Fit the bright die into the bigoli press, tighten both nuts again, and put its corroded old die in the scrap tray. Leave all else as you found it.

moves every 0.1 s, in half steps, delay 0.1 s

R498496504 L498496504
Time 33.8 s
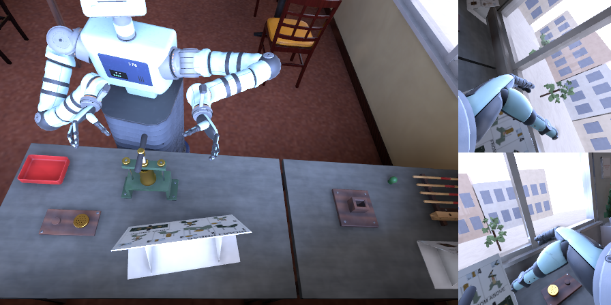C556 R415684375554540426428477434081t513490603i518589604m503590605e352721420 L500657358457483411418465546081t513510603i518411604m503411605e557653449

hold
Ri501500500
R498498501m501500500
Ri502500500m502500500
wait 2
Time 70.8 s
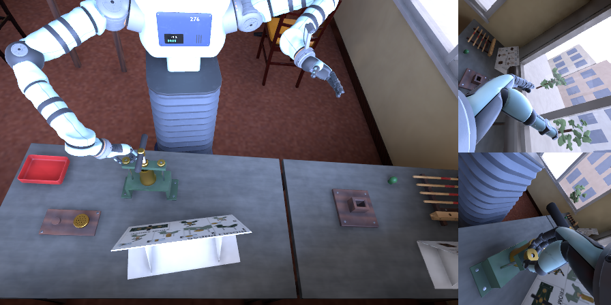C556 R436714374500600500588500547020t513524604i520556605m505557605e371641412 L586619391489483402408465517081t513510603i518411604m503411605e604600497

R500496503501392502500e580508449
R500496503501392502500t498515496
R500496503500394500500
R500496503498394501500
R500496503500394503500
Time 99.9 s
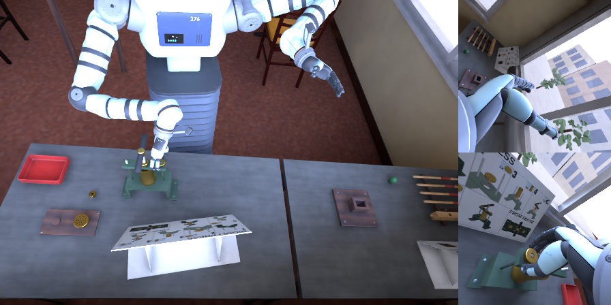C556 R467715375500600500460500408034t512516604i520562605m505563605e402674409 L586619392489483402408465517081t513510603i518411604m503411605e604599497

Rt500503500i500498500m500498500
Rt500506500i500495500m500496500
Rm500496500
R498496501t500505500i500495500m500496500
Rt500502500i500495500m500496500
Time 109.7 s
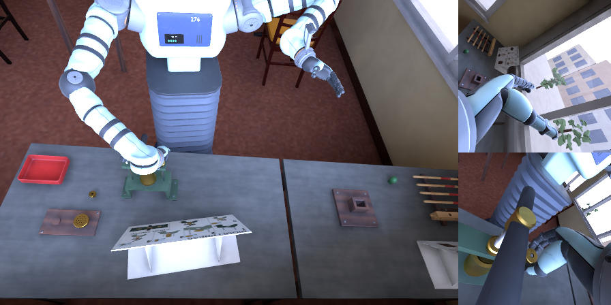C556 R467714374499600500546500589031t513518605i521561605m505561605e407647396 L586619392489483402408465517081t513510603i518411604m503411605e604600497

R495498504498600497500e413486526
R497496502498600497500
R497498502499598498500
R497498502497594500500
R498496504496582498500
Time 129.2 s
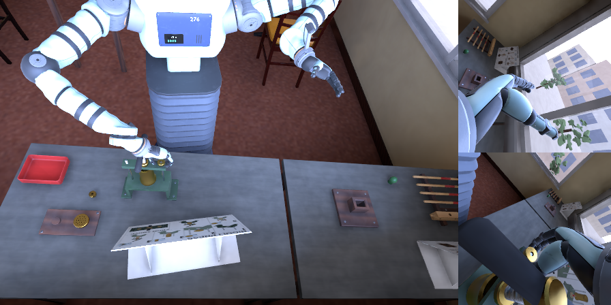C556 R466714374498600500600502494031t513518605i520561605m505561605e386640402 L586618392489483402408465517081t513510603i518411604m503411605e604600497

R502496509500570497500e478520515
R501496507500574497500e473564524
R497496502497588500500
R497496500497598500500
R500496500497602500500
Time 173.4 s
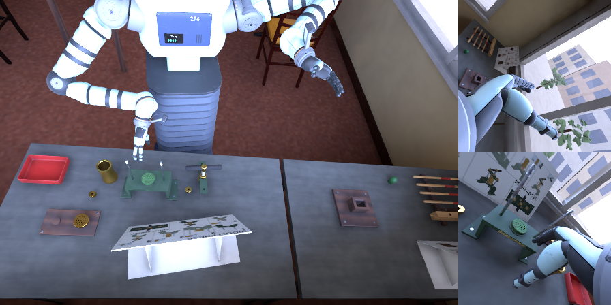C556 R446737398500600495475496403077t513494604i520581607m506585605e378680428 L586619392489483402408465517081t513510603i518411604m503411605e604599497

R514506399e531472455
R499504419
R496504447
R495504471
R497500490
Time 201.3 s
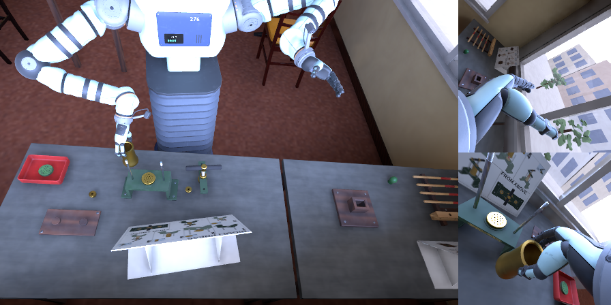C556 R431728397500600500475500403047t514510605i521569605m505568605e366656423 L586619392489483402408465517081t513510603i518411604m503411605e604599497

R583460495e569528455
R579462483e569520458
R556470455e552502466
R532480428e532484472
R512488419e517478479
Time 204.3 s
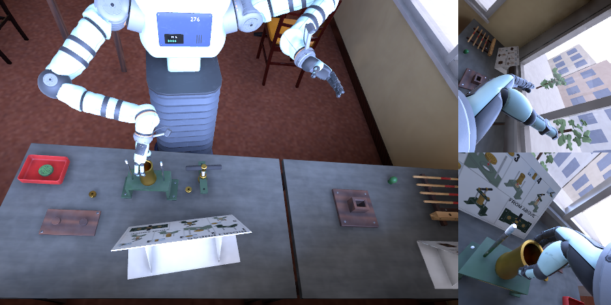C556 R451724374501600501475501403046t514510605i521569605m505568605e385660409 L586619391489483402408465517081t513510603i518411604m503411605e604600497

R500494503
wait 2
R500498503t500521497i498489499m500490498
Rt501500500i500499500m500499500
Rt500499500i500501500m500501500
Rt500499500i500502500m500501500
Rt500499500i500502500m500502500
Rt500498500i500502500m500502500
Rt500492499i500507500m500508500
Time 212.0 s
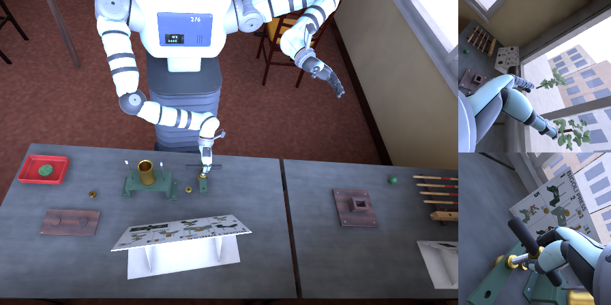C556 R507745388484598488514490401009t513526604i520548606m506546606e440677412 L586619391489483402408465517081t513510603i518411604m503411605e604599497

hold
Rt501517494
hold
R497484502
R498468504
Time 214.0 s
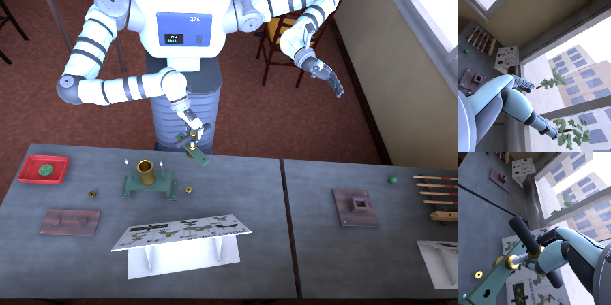C556 R493686385497598481581491442008t513526604i520548605m505546605e402653399 L586619391489483402408465517081t513510603i518411604m503411605e604600497

R400480477500446497500e380458545
R382484474500454497500
R375486472502462499500t499517494m499492496
R381494472502468499500
R398504474502472499500
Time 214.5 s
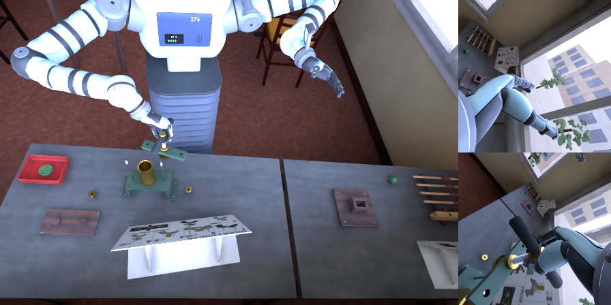C556 R467683378507598482599491487008t513526604i520548605m505546605e372642412 L586619391488483402408465517081t513510603i518411604m503411605e604600497

R429518482502476499500
R467536491503480500500
R489540496503488500500
R497526500501494502500
R500510503
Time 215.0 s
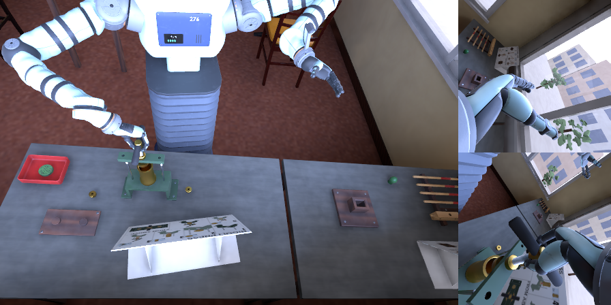C556 R451691374512598485599489508008t512526604i520548605m505546605e365645419 L586619391489483402408465517081t513510603i518411604m503411605e604599497

hold
R499492506
hold
hold
hold
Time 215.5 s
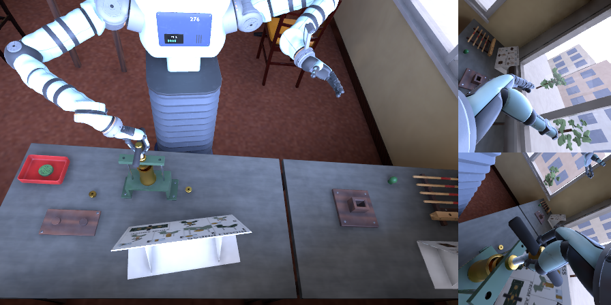C556 R451694374511598485599490509008t512526604i520548605m505546605e365646419 L586619392489483402408465517081t513510603i518411604m503411605e604600497

hold
hold
hold
R501492504
R501492504499502498500
R501492504500502497500
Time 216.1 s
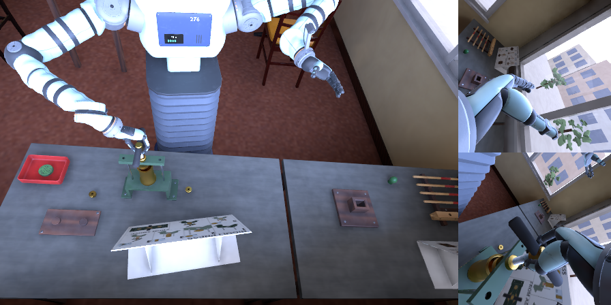C556 R451694374511598485599490509008t512526604i520548605m505546605e365646419 L586619391489483402408465517081t513510603i518411604m503411605e604600497

R501492504500502497500t502517495
R502494503
R501494504500502500500
hold
hold
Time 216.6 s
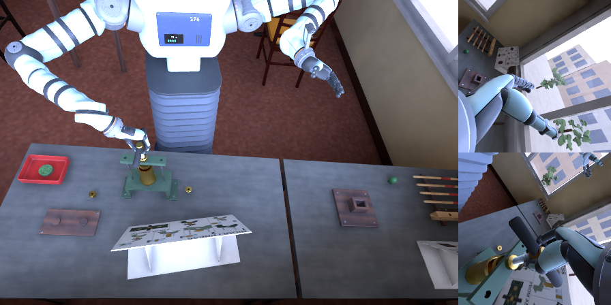C556 R452694374512598485599489507008t512526604i520548605m505546605e365646419 L586619391489483402408465517081t513510603i518411604m503411605e604599497

hold
hold
R500490503
R500490503501498502500
hold
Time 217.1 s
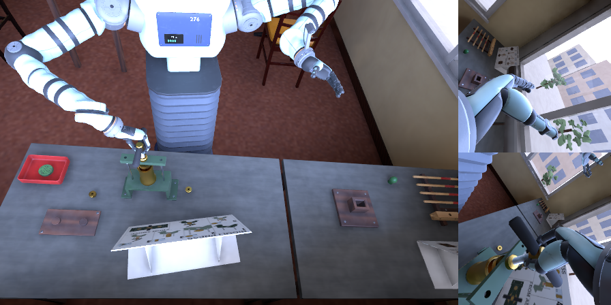C556 R452694374512598486599489507008t512526604i520548605m505546605e365646419 L586619391489483402408465517081t513510603i518411604m503411605e604599497

hold
R500494503498498501500
R500496503
R498498504498498501500
R499498506
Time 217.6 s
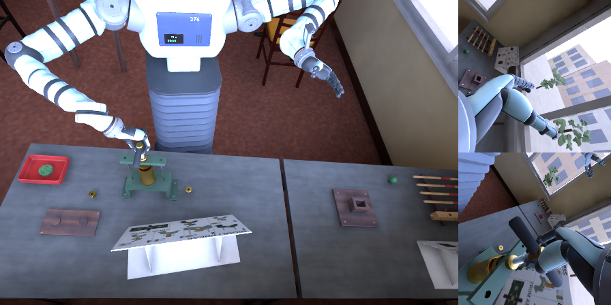C556 R452694374511598486599490508008t512526604i520548605m505546605e366646419 L586619391489483402408465517081t513510603i518411604m503411605e604599497

R501498504
R500498503
hold
hold
hold
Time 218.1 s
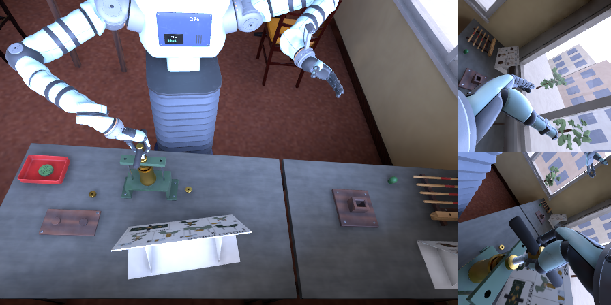C556 R452696374511598486599490509008t512526604i520548605m505546605e366647419 L586619391489483402408465517081t513510603i518411604m503411605e604599497

R500500503
R500510503
R500514503
R500514503
R500510503
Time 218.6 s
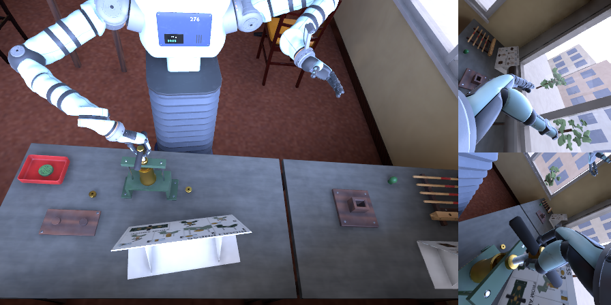C556 R452699374511598486599490509008t512526604i520548605m505546605e366649419 L586619391489483402408465517081t513510603i518411604m503411605e604599497

R499508506
R499506506
R500502503
hold
R500494503
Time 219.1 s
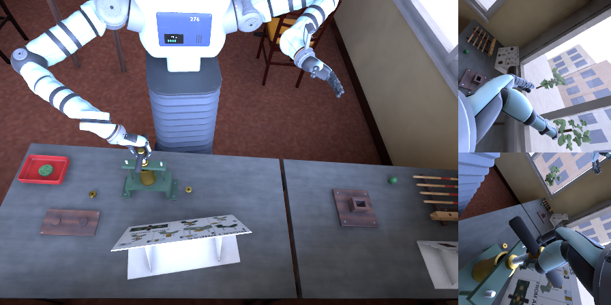C556 R452703374511598486599490509008t512527604i520548605m505546605e367651419 L586619392489483402408465517081t513510603i518411604m503411605e604599497

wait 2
R500498503t500509497i499496498m500496498
Rt499500500i500499500m500499500
R500498503t500499500i500501500m500501500
Rt500499500i500502500m500502500
Rt500499500i500502500m500503500
Rt500498500i500503500m500503500
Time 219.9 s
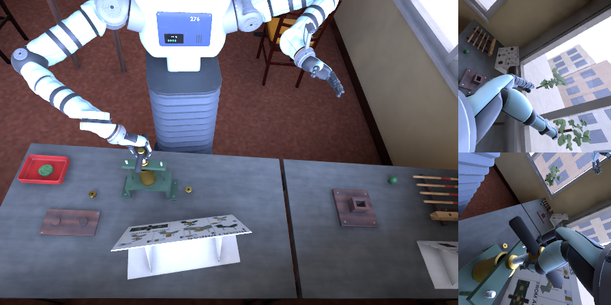C556 R452703374511598485599490509012t512524605i520549605m505547606e367651419 L586619392489483402408465517081t513510603i518411604m503411605e604599497

Rt501492500i500509500m500512500
Rt501487500i500514500m500516500
Rt501485500i500517500m500518500
Rt500491500
hold
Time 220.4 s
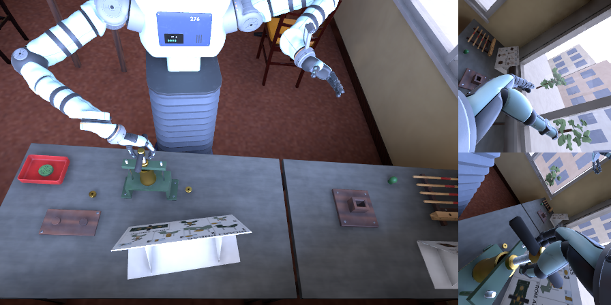C556 R452703375511598486599490509042t513511605i520565605m505566606e367651419 L586619392489483402408465517081t513510603i518411604m503411605e604599497

hold
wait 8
R498488501500502500500
R501474502500504500500
R504452502497506500500
R504426502497510500500
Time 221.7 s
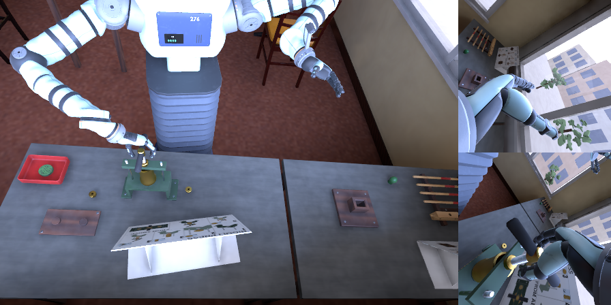C556 R452702374511598485599490508048t513509605i520569605m505569606e366650419 L586619392489483402408465517081t513510603i518411604m503411605e604599497

R512426503498524494500
R531450503502544486500
R543476506504558479500
R547492508503562475500e508538501
R549500507502562473500e518574503
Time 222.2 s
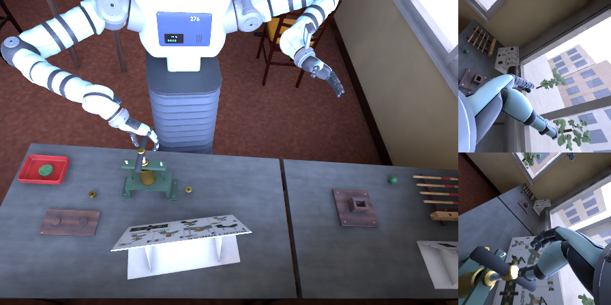C556 R457687374512598482597484482048t513509605i520569605m505569606e365643419 L586619392489483402408465517081t513510603i518411604m503411605e604599497

R551504506502564473500e537600501
R551502506502566473500e557614503
R548502505501566476500
R548506505503566478500
R551514506504566479500
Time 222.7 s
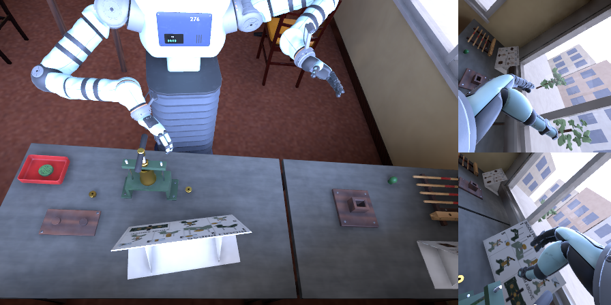C556 R472688375523594473559465427048t513509605i520569605m505569606e377668419 L586618392489483402408465517081t513510603i518411604m503411605e604599497

R551530503509566485500
R550556501519566495500
R548582500529560505500
R544602498537552514500e634542536
R536606500537542517500e608520526
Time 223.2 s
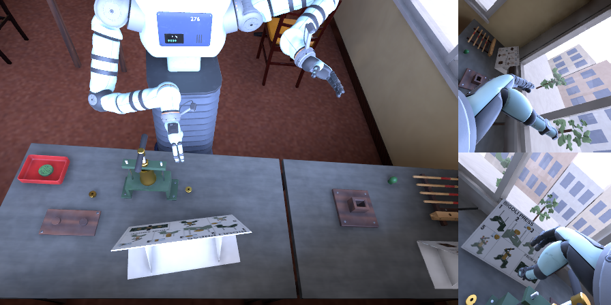C556 R485697375518594473507471405048t513509605i520569605m505569606e411694426 L586619392489483402408465517081t513510603i518411604m503411605e604599497

R526598500530530515500
R516584500522520511500
R508572501515512506500
R502564503510508503500
R500562503504504502500e502496496
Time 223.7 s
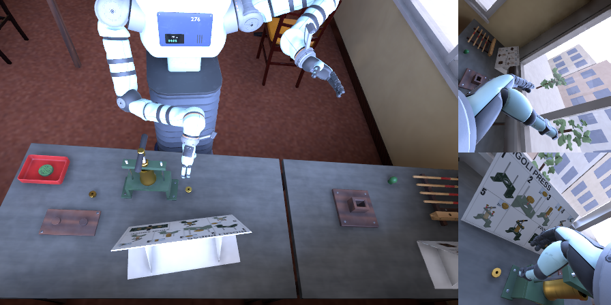C556 R492726374501600498477498403048t513509605i520569605m505569606e431696431 L586619392489483402408465517081t513510603i518411604m503411605e604599497

R500562503e495496491
R498560501e498498494
R498560501502500499500e500498497
R497560502e503498498
R497560502e506498498
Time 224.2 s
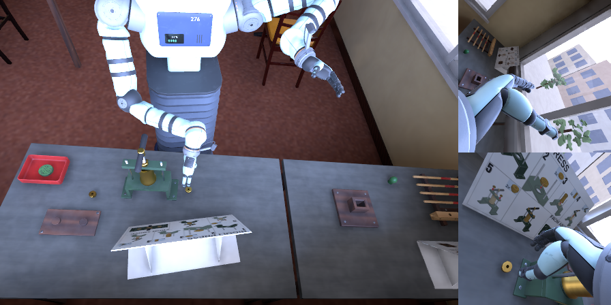C556 R493744375500600500475500403048t513509605i520569605m505569606e431695430 L586619392489483402408465517081t513510603i518411604m503411605e604599497

R498558501e512496498
R498552501e514496499
R497542502e513496500
R497526502e507498499
R497508500
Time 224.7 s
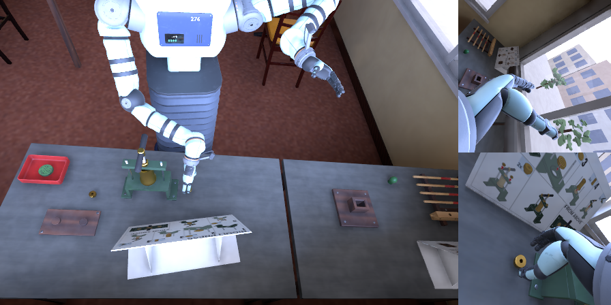C556 R493759375500600500475500403048t513509605i520569605m505569606e434695430 L586619392489483402408465517081t513510603i518411604m503411605e604599497

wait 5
R497498502
hold
hold
hold
R496512501t500507500i500494500m501494500
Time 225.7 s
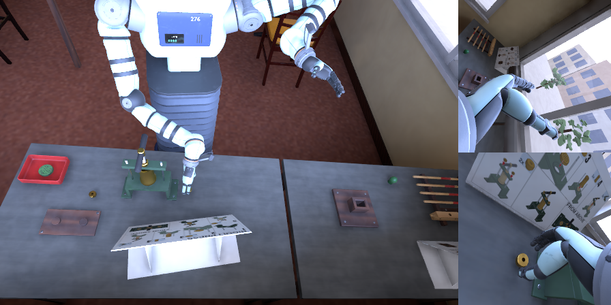C556 R493761375500600500475500403048t513509605i520569605m505569606e434695430 L586619392489483402408465517081t513510603i518411604m503411605e604599497

R494528499t500513500i500489500m501488500
R496532498t500513500i500488500m500487500
R497528500t500512500i500489500
R497516502t500504500i500495500m500494500
Rt500500499i500499500m500498499
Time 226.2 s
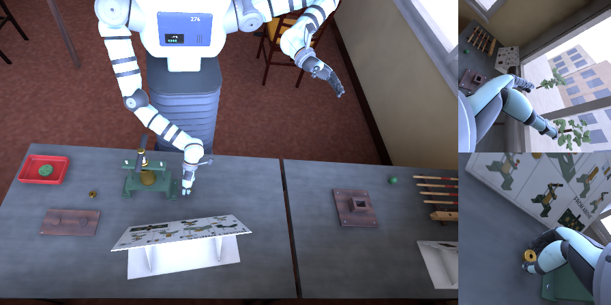C556 R492768374500600500475500403023t513522605i520556606m505557606e437694430 L586619392489483402408465517081t513510603i518411604m503411605e604599497

Rt500506498i499498499m500495498
Rt501514496i499495498m500493497
R498498501t501518495i499493498m500492497
hold
Rt501517495i499493498m499491497
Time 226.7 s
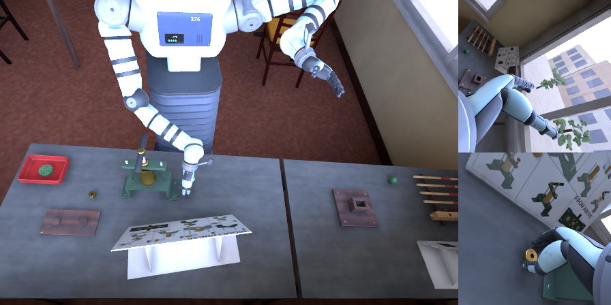C556 R492769374500600500475500403020t513523604i520555605m506556605e437694430 L586619392489483402408465517081t513510603i518411604m503411605e604599497

hold
hold
R498496501
R498490501
R498482501
R498476501
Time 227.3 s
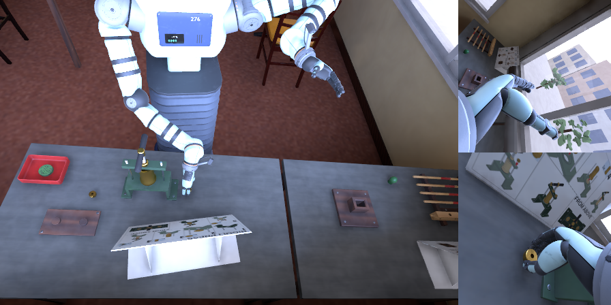C556 R492768374500600500475500403020t513523604i520555605m505555605e437694430 L586619392489483402408465517081t513510603i518411604m503411605e604599497

R498474501
R497482502
hold
R498496501
hold
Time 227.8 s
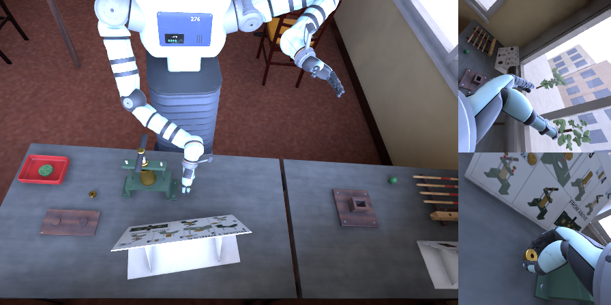C556 R492764374500600500475500403020t513523604i520555605m505555605e435695430 L586619392489483402408465517081t513510603i518411604m503411605e604599497

R498494501
R498480501
R498460501
R498432501e481502495
R498408501500498500500e477500493
R496388501500488500500e471500492
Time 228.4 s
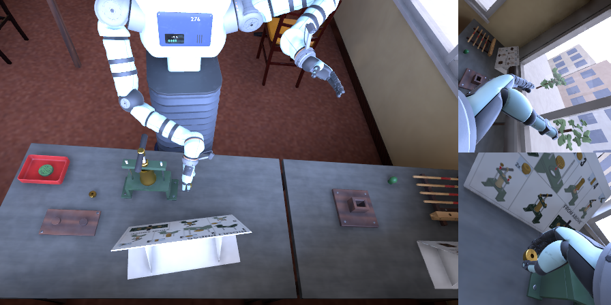C556 R492755374500600500475500403020t513523604i520555605m505555605e432695430 L586619392489483402408465517081t513510603i518411604m503411605e604599497

R496374501500474500500e467496488
R493368501501458502500t500516495m500490496e460488476
R490372500501444502500e452476462
R486382498500430500500e434460450
R482398499500416500500
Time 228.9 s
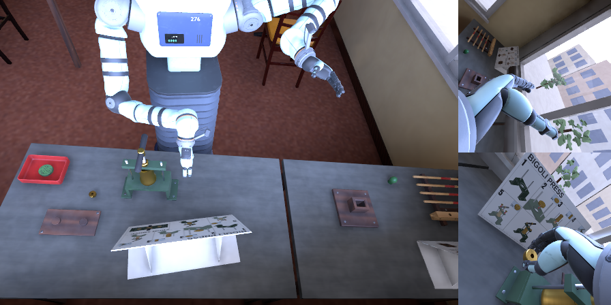C556 R491722374500600500506500400020t513523604i520555605m505555605e420693425 L586619392489483402408465517081t513510603i518411604m503411605e604599497

R478432502501406502500
R474468503501402502500
R473486501502402499500
R474492500503402498500e452460482
R473494498502402499500e475466482
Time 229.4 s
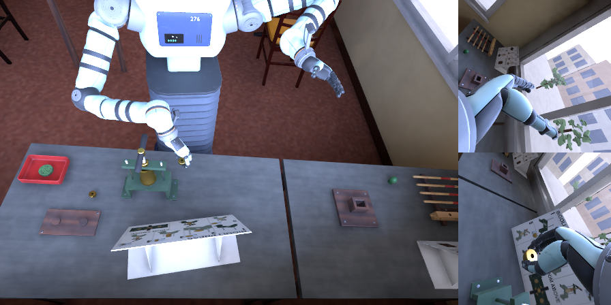C556 R485708375499600500580500440020t513523604i520555605m505555605e399679414 L586619392489483402408465517081t513510603i518411604m503411605e604599497

R473494498502402499500e495468478
R474494500502402499500e514470473
R474494500502402499500e530472471
R474494500502402499500e545470467
R477492500503402500500e555464466
